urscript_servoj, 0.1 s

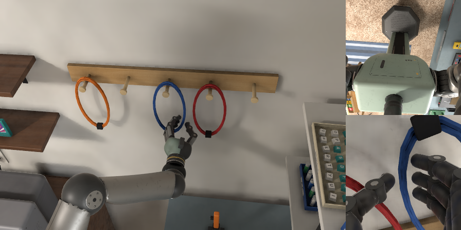R joints 119 13 143 79 46 -52 98, 805 -501 1325, 100 -1 0, 1 95 30, 19, tips 0 -19 145, 23 18 146, 0 18 146, -23 18 146. L joints 168 5 -124 66 31 115 -7, 337 -16 1680, 0 0 -100, 0 -100 0, 126, tips 0 76 145, 23 -74 147, 0 -74 147, -23 -74 147. Torso joints 896. Camera 10 -624 2263, 66 13 -74, 14 -99 -5
servoj([2.0829, 0.2190, 2.4891, 1.3850, 0.7987, -0.9089, 1.7161]) # right
rq_move(216) # right
set_thumb([0.000, -0.019, 0.145]) # right
set_index([0.023, 0.018, 0.146]) # right
set_middle([0.000, 0.018, 0.146]) # right
set_ring([-0.023, 0.018, 0.146]) # right
servoj([2.9401, 0.0954, -2.1668, 1.1477, 0.5382, 2.0128, -0.1147]) # left
rq_move(0) # left
set_thumb([0.000, 0.076, 0.145]) # left
set_index([0.023, -0.074, 0.147]) # left
set_middle([0.000, -0.074, 0.147]) # left
set_ring([-0.023, -0.074, 0.147]) # left
set_torso([0.896])

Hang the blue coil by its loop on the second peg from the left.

servoj([2.0831, 0.2191, 2.4885, 1.3858, 0.7997, -0.9093, 1.7155]) # right
rq_move(230) # right
set_thumb([0.000, -0.015, 0.145]) # right
set_index([0.023, 0.014, 0.146]) # right
set_middle([0.000, 0.014, 0.146]) # right
set_ring([-0.023, 0.014, 0.146]) # right
